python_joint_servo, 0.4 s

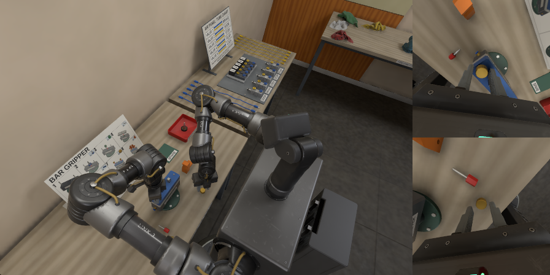R joints 88 12 -120 133 -68 -22 -109, 317 -136 840, 0 0 -100, -69 -73 0, 37. L joints 101 7 -111 109 -68 5 53, 444 55 935, 0 0 -100, 67 -74 0, 34. Torso joints 755. Base. Camera 103 384 1886, 27 -59 -76, -86 -50 9
right.servo_j([1.538, 0.210, -2.100, 2.327, -1.183, -0.385, -1.908])
right.gripper.move(0.037)
left.servo_j([1.769, 0.117, -1.934, 1.906, -1.184, 0.079, 0.928])
left.gripper.move(0.034)
torso.move(0.755)
base.move(0.000, 0.000, 0.000)

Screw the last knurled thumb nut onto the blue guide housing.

right.servo_j([1.540, 0.209, -2.099, 2.328, -1.183, -0.383, -1.906])
left.servo_j([1.755, 0.125, -1.908, 1.910, -1.211, 0.068, 1.824])
